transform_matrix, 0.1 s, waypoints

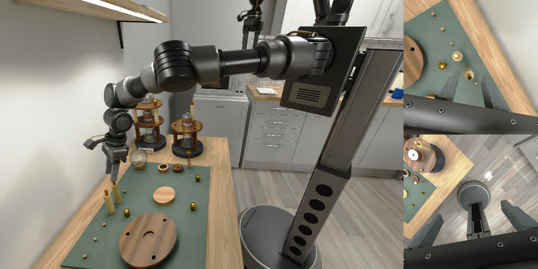R 385 -38 1327, 0 0 -100, 0 -100 0, 110. L 525 687 916, 5 29 -96, 98 -18 0, 42. Base. Camera -37 895 1361, 53 -71 -47, -79 -61 3
right matrix: 1.000 0.000 -0.001 0.385 0.000 -1.000 0.000 -0.038 -0.001 0.000 -1.000 1.327; gripper: 0.110
left matrix: 0.170 0.984 0.052 0.525 0.940 -0.177 0.291 0.687 0.295 -0.001 -0.955 0.916; gripper: 0.042
base: 0.000 0.000 0.000

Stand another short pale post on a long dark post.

right matrix: 1.000 0.001 0.000 0.385 0.001 -1.000 0.000 -0.038 0.000 0.000 -1.000 1.327
left matrix: 0.169 0.984 0.052 0.525 0.940 -0.177 0.292 0.687 0.296 0.000 -0.955 0.891
